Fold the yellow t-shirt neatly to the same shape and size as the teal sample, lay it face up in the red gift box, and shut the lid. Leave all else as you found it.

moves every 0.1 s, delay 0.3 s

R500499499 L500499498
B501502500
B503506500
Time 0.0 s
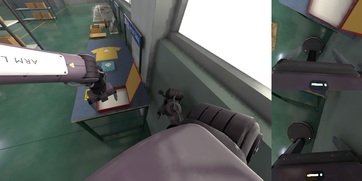C550 R549647320500600500584500555110e562617235 L457609317500600500584500555110e434497254 E467550

B507512500
B511518500
B514524500
B517529500
B520534500
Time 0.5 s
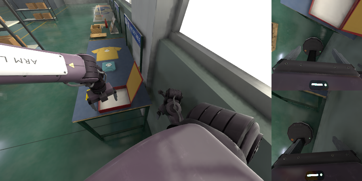C550 R548647320500600500584500555110e560617236 L457609317500600500584501555110e432497254 E467550

B522539500
B524544501
B527548501
B530551500
L498500499 B531554500
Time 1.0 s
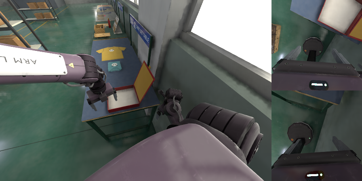C550 R548647320500600500584500555110e561617235 L457609317500600500584500555110e433497253 E467550

B533557500
B534559500
B535560500
B535562501
B536562501
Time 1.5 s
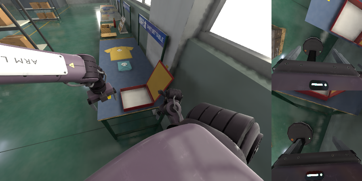C550 R548647320500600500584500555110e565617236 L457609317500600500584500555110e437497254 E467550

B536562500
B535562500
B534560500
B533558501
B532556501
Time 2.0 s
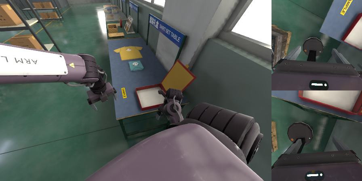C550 R549647320500600500584500555110e566617236 L457609317500600500584500555110e438497254 E467550

B531553500
B529549500
B526546500
B524541500
B521537500
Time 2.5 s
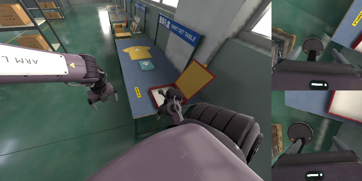C550 R549647320500600500584500554110e565617236 L458609317500600500584500555110e438497254 E467550

B518532500
B515527500
B512521500
R501500499 B509515500
B506509500
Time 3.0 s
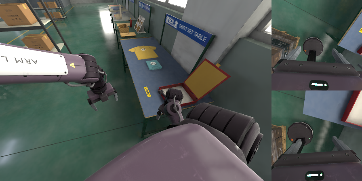C550 R549646320500600500584500555110e563617236 L458609317500600500584500555110e435497254 E467550

hold
B502501500
B506500500
B512500500
B517500500
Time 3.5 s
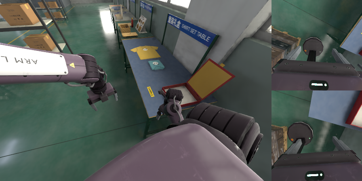C550 R549647320500600500584500555110e562617235 L458609317500600500584500555110e434497254 E467550

B522501500
B527501500
B531501500
B534501500
B537501500
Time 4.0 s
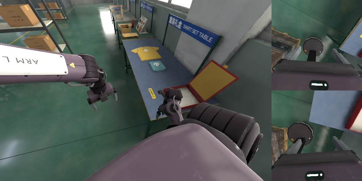C550 R548647320500600500584500555110e562617235 L457610318500600500584500555110e435498253 E467550

B541501500
B545501499
B548501499
B550501500
B552502500
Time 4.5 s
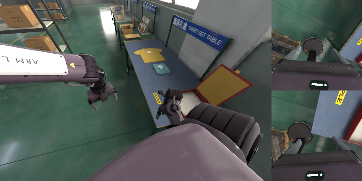C550 R548647320500600500584500554110e561617236 L457609318500600500584500555110e434497255 E467550

B554502500
B555501499
B556501499
B556502500
B556502500
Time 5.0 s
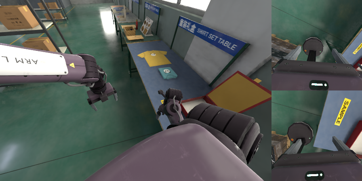C550 R549647320500600500584500555110e563617233 L457609317500600500584500555110e436497251 E467550

B556501500
B556501499
B555501499
B553501500
B550501500
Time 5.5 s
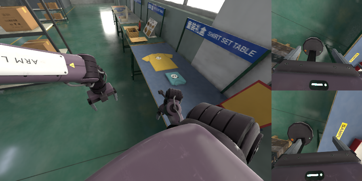C550 R549647320500600500584500555110e564617233 L458609317500600500584500555110e436497251 E467550

B548502500
B545502500
B543501500
B539501499
B535501499
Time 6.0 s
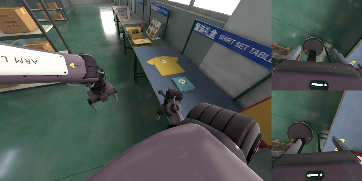C550 R549647319500600500584500555110e562617235 L458609317500600500584500555110e434497253 E467550

B531501500
B527500500
B523500500
B518501500
B513501500
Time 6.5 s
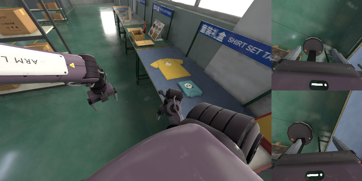C550 R549647319500600500584500555110e562617235 L458609317500600500584500555110e434497253 E467550

B508500500
hold
B502501498
B504502496
B507504493
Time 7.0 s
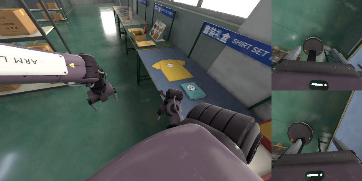C550 R549647319500600500584500555110e562617235 L458609317500600500584500555110e435497253 E467550

B510506490
B513507486
B516509483
B519511480
B522512477
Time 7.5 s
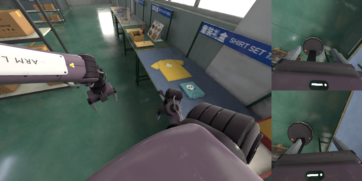C550 R548647320500600500584500555110e562617236 L457609318500600500584500555110e434497253 E467550

B524513475
B527515472
B530516469
B533517466
B535519463
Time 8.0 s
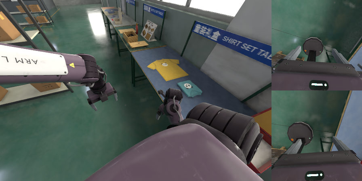C550 R548647320500600500584500555110e561617236 L457609318500600500584500555110e434497254 E467550

B538521461
B540522458
B542522456
B544523454
B547524452
